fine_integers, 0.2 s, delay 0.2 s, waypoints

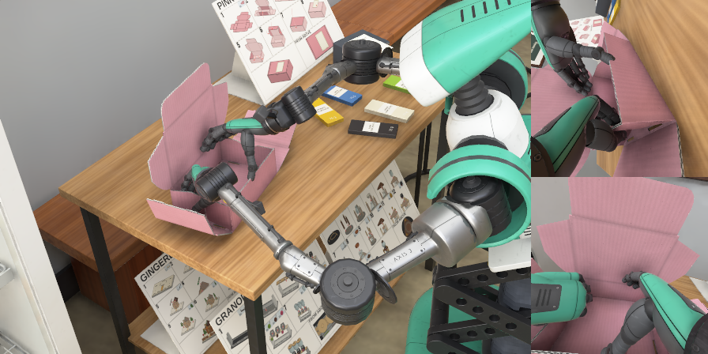R 660 53 83, 34 36 -87, 88 -44 16, 96, tips 11 -22 117, 20 114 119, 4 116 119, -12 116 116, -28 113 96. L 704 146 29, 55 -2 -83, -1 100 -3, 0, tips 14 -40 124, 20 -52 125, 4 -51 124, -13 -50 120, -28 -50 109. Base. Camera 212 1254 1040, 23 -75 -62, -97 -24 -6
65953,5344,8319,-24597,-15851,-7471,9600,1115,-2165,11720,2049,11450,11907,387,11552,11946,-1230,11620,11602,-2818,11312,9573,70420,14614,2916,-235,25551,-408,0,1404,-3968,12380,2018,-5186,12490,386,-5149,12434,-1278,-5035,11983,-2758,-5007,10885,0,0,0

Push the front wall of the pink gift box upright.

66532,5566,7570,-24865,-15710,-7665,9600,2325,-1982,11819,2114,11568,11833,391,11579,11925,-1224,11622,11598,-2809,11318,9568,70462,14712,1667,-233,25791,-378,0,1896,-7067,10780,1916,-3588,11690,451,-4449,12046,-1178,-4933,11983,-2733,-4835,10798,14,6,5
